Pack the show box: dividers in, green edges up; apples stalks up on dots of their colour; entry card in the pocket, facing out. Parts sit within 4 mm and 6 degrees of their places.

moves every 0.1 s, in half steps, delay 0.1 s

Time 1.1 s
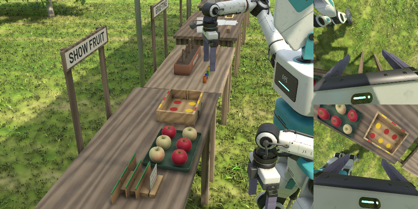C526 R552650655500600500492500600128e618589692 L567700463500600500508500400128e637643439

hold
B500500498
B500500491
B500500483
B500500474
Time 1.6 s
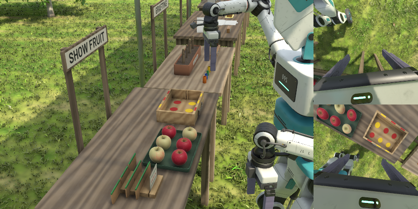C526 R554650656500600500494500600128e619589692 L565700465500600500506500400128e636643439

R501500502 B500500466
L499500503 B500500458
B500500450
B500500444
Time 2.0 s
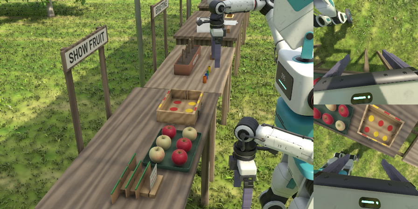C526 R563650667500600500505500600128e631589695 L552700476500600500495500400128e622643442

R501500502 B500500438
L498500501 B500500433
B500500428
B500500425
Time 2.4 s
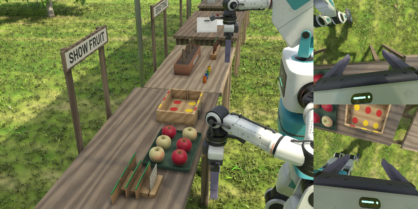C526 R583650683500600500524500597128e653589697 L534700497500600500476500403128e597644450

R502500499 B500500422
B500500420
B500500419
B500500419
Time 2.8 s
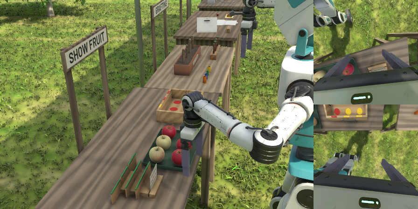C526 R611650697500600500547500588128e682589694 L518700529500600500453500412128e568644468

B500500420
B500500423
B500500426
R500500500 B500500429
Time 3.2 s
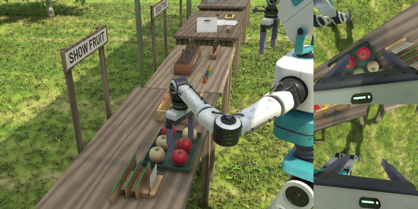C526 R641650704500600500567500574128e709589683 L511700562500600500433500426128e544644492

B500500433
B500500439
B500500445
B500500452
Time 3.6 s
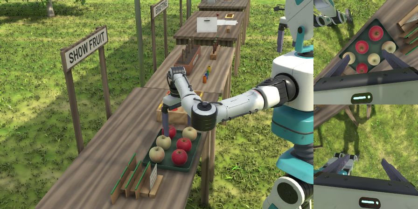C526 R666650704500600500580500560128e730589669 L511700591500600500420500440128e528644516

L500500498 B500500459
R498500500 B500500467
B500500475
L498500498 B500500484
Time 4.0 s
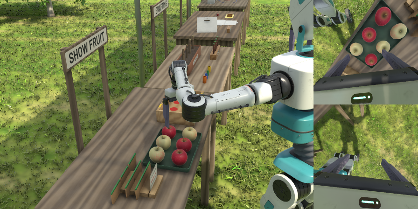C526 R681650701500600500587500550128e741589659 L513700608500600500413500450128e522644533

R498500502 B500500492
B506500501
B519500509
B534500515
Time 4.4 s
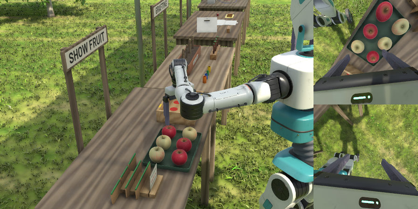C526 R682650702500600500588500548128e743589657 L513699611500600500412500452128e520643537

B546501520
B552501523
R498500500 L498500498 B552501523
B546501520
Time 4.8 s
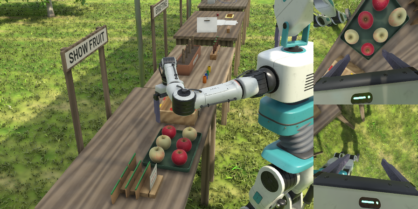C526 R663650722500600500584500554128e729589678 L501700620500600500416500446128e513643545

L500500500 B534501515
B519500508
L503498497
hold
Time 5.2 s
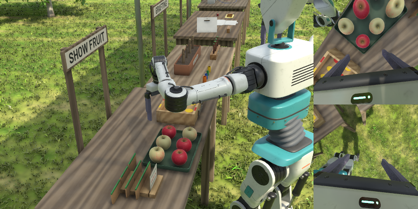C526 R651650734500600500582500557128e716589695 L492700626500600500418500443128e507643552

hold
hold
hold
hold
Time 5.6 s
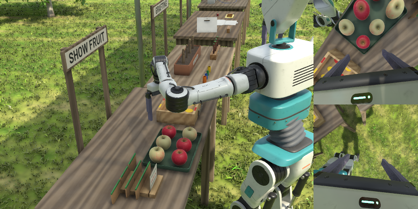C526 R652650733500600500582500557128e716589695 L493700625500600500418500443128e507643552

hold
L495500488500504500460
L488502472500508500460
L479504452500514500460
L469504433500520500500
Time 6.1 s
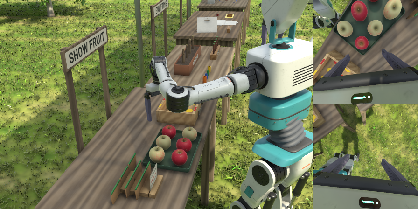C526 R652650733500600500582500557128e716589695 L492700622500600500416500446128e509643549

L461506416500524500500
L455506405500526500500
L454506400500528500500
L454506400500530502460
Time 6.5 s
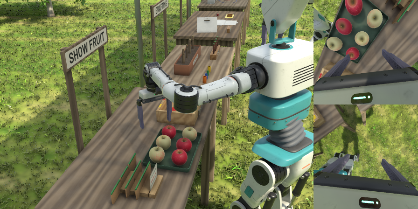C526 R652650733500600500582500557128e716589695 L483701604500600500408500461122e516637537

L454506400500530502460
L454506400500528500460e532486469
L454506400498528500467
L454506402498530501500
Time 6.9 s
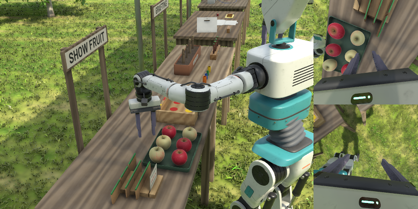C526 R652650733500600500582500557128e716589695 L473702582501600501402501482042e525631528

L454506402500530502500
L454506400500530502500
L454506400500530502500
L456508403498530501500
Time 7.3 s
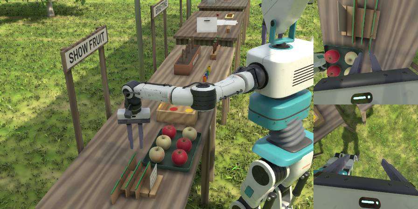C526 R652650733500600500582500557128e716589695 L463704561500600501400500504028e529630524

L460506412498526501500
L465504426498522500500
L474504446500518500500
L483504467500512502500
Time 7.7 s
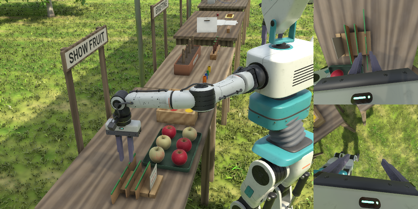C526 R652650733500600500582500557128e716589695 L454705541501600501403500524028e527631525

L491500486
hold
L500500500
hold
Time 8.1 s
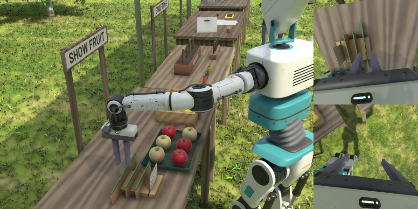C526 R652650733500600500582500557128e716589695 L452705537500600501404500529028e526631526

L500502500
L500512498
L501526496
L500544498
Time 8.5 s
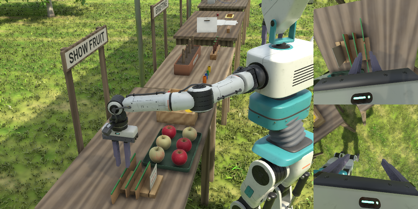C526 R652650733500600500582500557128e716589695 L452707536500600500404500529028e526631526

L500556500
L500550500
L500534498
L500518500
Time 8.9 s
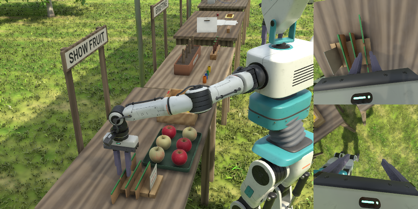C526 R652650733500600500582500557128e716589695 L452718536500600500404500529028e525633527

hold
hold
L500498500498500500472
hold
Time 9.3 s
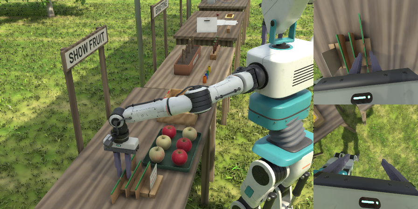C526 R652650733500600500582500557128e716589695 L452719536500600500404500529028e525633527

hold
hold
hold
hold
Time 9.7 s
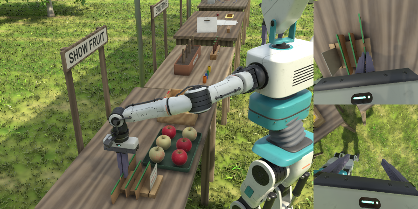C526 R652650733500600500582500557128e716589695 L452719536500600500404500529003e525633528

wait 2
L500486500
L500468500
L500446500
L503426505
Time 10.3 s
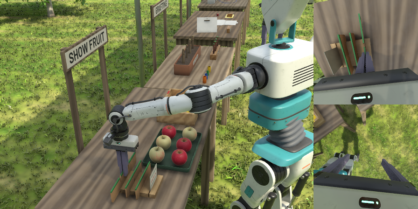C526 R652650733500600500582500557128e716589695 L452716536500600499404500529003e525633527

L511418523
L520422544e515492489
L532448572e508498492
L541478592
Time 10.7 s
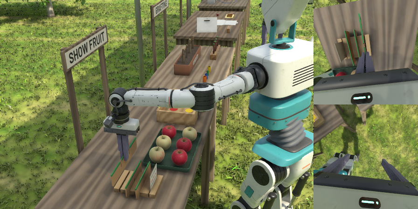C526 R652650733500600500582500557128e716589695 L454699541499600499404500529003e528630525

L545496602
L545502602502500499500
L545504602
L545504604
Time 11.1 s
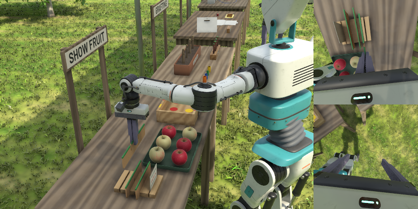C526 R652650733500600500582500557128e716589695 L464696562499600499404500529003e529630524

L547504604
L545504602
L545502602
L545502602
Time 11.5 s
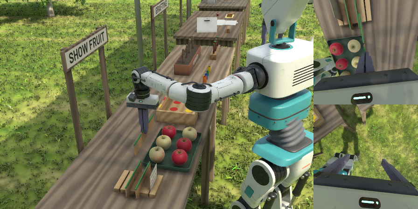C526 R652650733500600500582500557128e716589695 L474697585499600499404500529003e524632529

L545504602
L545504602
L545502602
L545502602
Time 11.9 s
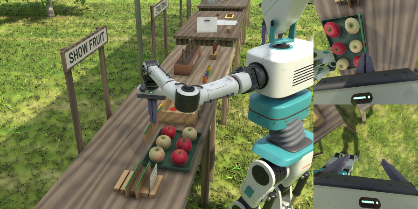C526 R652650733500600500582500557128e716589695 L484697607500600499404500529003e515638539

L545502602
L543502601e464532588
L545502602e470524591
L546502600
